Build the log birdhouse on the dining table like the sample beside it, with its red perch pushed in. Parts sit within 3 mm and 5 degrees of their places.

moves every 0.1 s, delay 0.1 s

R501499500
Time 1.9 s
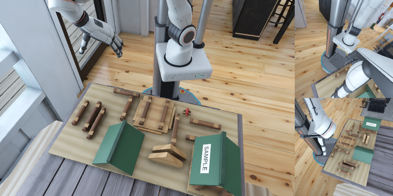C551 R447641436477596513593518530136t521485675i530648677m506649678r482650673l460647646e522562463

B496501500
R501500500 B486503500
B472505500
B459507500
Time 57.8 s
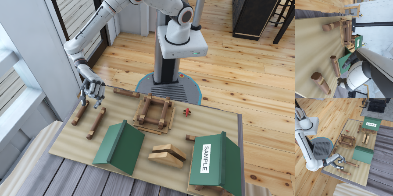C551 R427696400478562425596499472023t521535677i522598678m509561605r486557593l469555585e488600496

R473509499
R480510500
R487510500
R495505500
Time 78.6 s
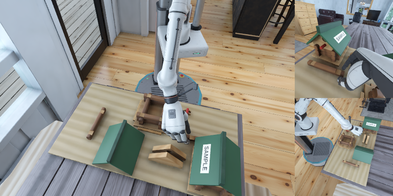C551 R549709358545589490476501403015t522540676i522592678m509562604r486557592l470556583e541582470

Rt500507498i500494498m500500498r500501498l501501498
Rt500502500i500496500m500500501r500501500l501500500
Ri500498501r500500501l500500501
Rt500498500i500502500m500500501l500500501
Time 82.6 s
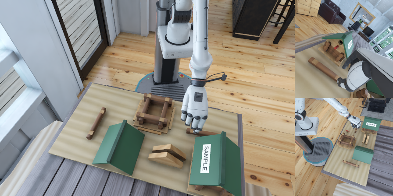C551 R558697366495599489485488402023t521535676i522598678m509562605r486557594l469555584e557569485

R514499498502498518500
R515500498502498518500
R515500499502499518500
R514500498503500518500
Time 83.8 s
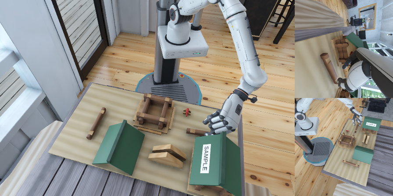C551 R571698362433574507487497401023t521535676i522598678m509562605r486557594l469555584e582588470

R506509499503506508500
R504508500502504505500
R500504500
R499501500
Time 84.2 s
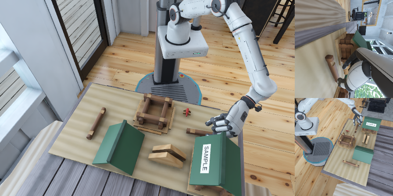C551 R574702362425564517478501402023t521535676i522598678m509562605r486557594l469555584e589599463

hold
hold
R499506500
R498514500t501501500i500498500
R498518501i500499500
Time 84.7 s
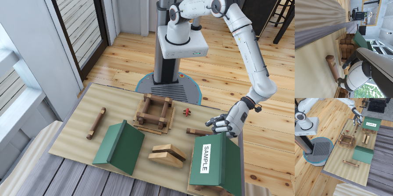C551 R574703362425564517478501402023t521535676i522598678m509562605r486557594l469555584e589600463

R499515501t500505499i500495499m500500498r499500498l501500498
R499510501t500503500i500496500m500500501r499500500l501500500
R499505500t500508500i500491500m500500501
R499502500t500508501i500490501r500500501
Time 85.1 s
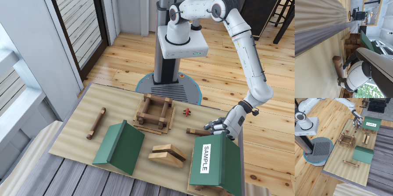C551 R574710362425564517478501402018t521539676i522595678m509561604r486557593l470555583e590604461

Rt500505501i500494500
R499499501t500504499i500495498m500500499r500500499l500500499
Rt501510497i502489497m500500496r500500496l500500497
Rt501515496i502486496m500499495l501501496
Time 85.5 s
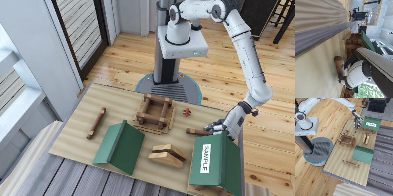C551 R574710362425564517478501402008t522545677i522586678m509562605r486557593l470555584e590605461

Rm500500495r500500496l501501496
R499497501m500500495r500500496l501501496
R499490501500498500500i502487496m500500495r500501496
R498481502502496500500m500500496r500501496l500501497
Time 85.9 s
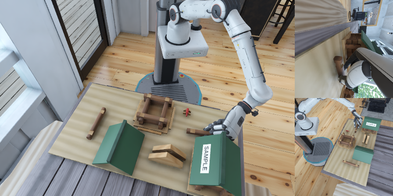C551 R574710362425564517478501402005t522547676i522584678m509562599r486557588l470557579e590604461

R496476504506491500500m500500496r500501496l500501497
R494474505509486499500m500500496r500501496l500501497
R491475507509484499500m500500496r500501496l500501497
R489478509508484499500m500501496
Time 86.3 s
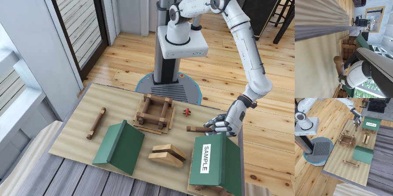C551 R573703362423563513489507401005t522547676i522584678m509562595r486558584l469558576e586594466

R486481510508483499500r499502498l500501498
R484483511508483498500
R482484512507482498500m500501499r499502499
R482485512506483497500
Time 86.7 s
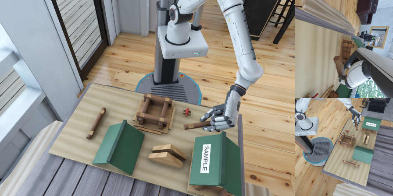C551 R568693366423563499518520404006t522547676i522584678m509563590r486560580l469559572e578580475

R481488513505484497500
R480488513504484497500
R479490514503485496500
R479491513502486496500
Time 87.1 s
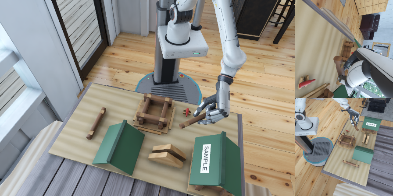C551 R560688371427566484543526413006t522547676i522584678m509564589r485560580l469559572e569569486

R478492513502486496500
R478493513501487496500
R478494513500488496500
R479496514499488497500
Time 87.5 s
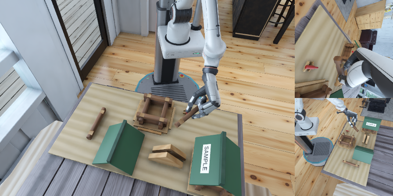C551 R552685376436570470562525425006t522547676i522584678m509564589r485560580l469559572e560563497

R479497514499488497500
R478499515499489496500
R478499513498490496500
R478500513496490497500
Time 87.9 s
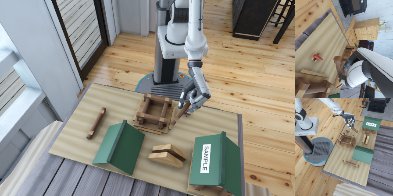C551 R544683381446573458576520438006t522547676i522585678m509564589r485560580l469559572e555560505

R479501513496490497500
R480502513496490497500
R480503512496491497500
R480504512496491497500
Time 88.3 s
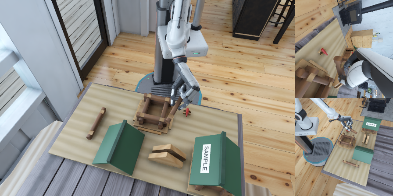C551 R536683386457572445586513450006t522547676i522585678m509564589r485560580l469559572e550559508

R480505512495491497500
R481507512495491497500
R483509510494492497500
R485511509493492497500
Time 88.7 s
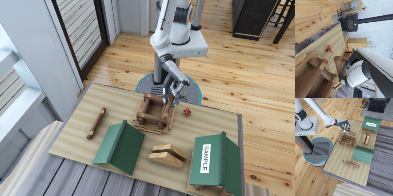C551 R528685391469569434592505462006t522547676i522584678m509564589r485560580l469559572e545560507

R489512506495494498500
R494510503497497499500
R498506501
hold
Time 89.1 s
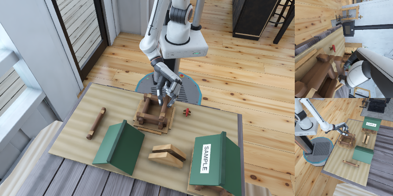C551 R524689393478564426596499471006t522547676i522584678m509564589r485560580l469559572e538563502

hold
R500499501
R500500501
R501503501
R501506501500500499500
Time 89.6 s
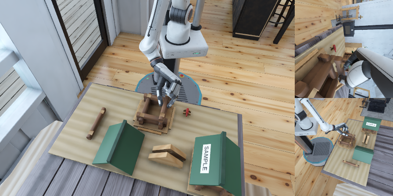C551 R524690393478564426596499471006t522547676i522584678m509564589r485560580l469559572e537563501

R501507501
R500507501
R500506501
R500505501
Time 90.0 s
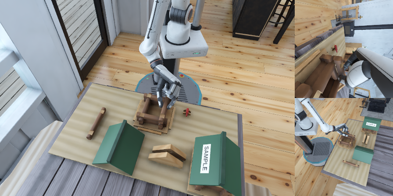C551 R524693393478564426596499471006t522547676i522584678m509564589r485560580l469559572e536564499

R500503500
R500503500
R500502501
hold
